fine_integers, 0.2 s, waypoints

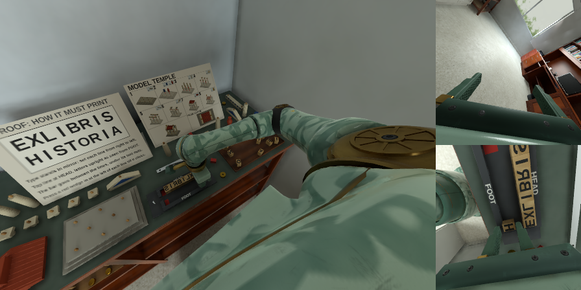R 364 -147 843, 0 0 -100, 99 -11 0, 32. L -32 376 626, -91 34 -25, 11 75 65, 110. Base. Head -38 51. Camera 121 -47 1381, 49 -39 -78, -62 -79 0
36392,-14662,84316,-23376,-20988,43,3182,-3235,37645,62645,3546,-18589,-7678,11000,0,0,0,-6632,8927

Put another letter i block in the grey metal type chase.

36569,-17554,86480,-24103,-20167,182,3182,-3239,37638,62647,3548,-18592,-7677,11000,-2,-17,-1,-6623,8932
